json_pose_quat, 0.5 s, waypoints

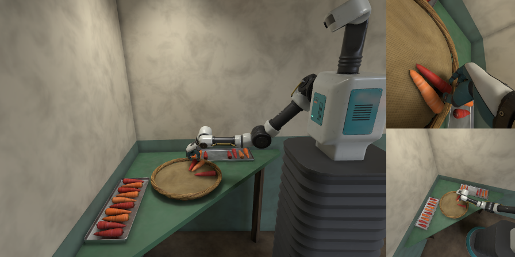R 573 -428 69, -14 -25 -96, 96 -27 -7, 19, tips 15 23 124, 15 71 125, 6 44 71, -10 41 64, -21 39 59. Base. Camera 475 784 717, 7 -94 -34, -100 -6 -5
{"arm": {"position": [0.573, -0.428, 0.069], "rotation": [0.058, 0.787, 0.600, -0.132], "gripper": 0.019, "thumb": [0.015, 0.023, 0.124], "index": [0.015, 0.071, 0.125], "middle": [0.006, 0.044, 0.071], "ring": [-0.010, 0.041, 0.064], "little": [-0.021, 0.039, 0.059]}, "base": [0.000, 0.000, 0.000]}

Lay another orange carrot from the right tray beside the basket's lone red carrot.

{"arm": {"position": [0.573, -0.429, 0.117], "rotation": [0.057, 0.787, 0.600, -0.132], "middle": [0.006, 0.044, 0.074], "ring": [-0.010, 0.040, 0.066]}}
